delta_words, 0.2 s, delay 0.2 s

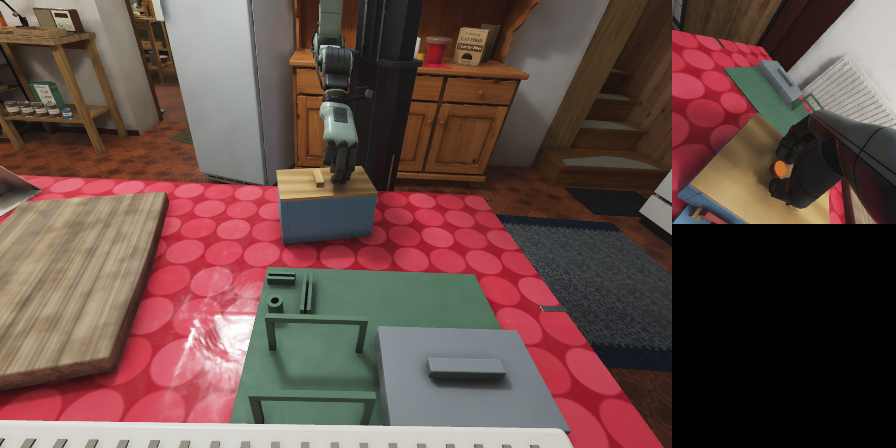R 22 373 717, -14 99 -2, 22 1 -98, 34, tips 19 29 148, 31 82 150, 8 82 150, -14 50 71. Base. Camera 539, 3 60 80, 100 -5 0

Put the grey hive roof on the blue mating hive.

R right 2 up 34 near 5 tipaway 0 open 2t500500500i500501500m500502500r500499508 B500500500
